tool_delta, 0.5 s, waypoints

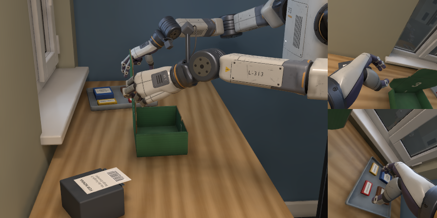R -103 449 1620, -14 97 19, -98 -10 -19, 88, tips 15 -4 124, 24 98 126, 7 98 125, -10 40 66, -21 39 60. L -58 328 1023, -28 57 77, 94 1 34, 34, tips 15 -22 124, 24 -71 126, 6 -71 125, -10 -40 66, -22 -39 59. Base. Camera 579, 0 35 94, 100 0 0

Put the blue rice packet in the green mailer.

R398614585500494487501t500500500i500501499m500500500l500500500 L500499500501501499501t500501500m500500500r500500500l500500500 B500500500
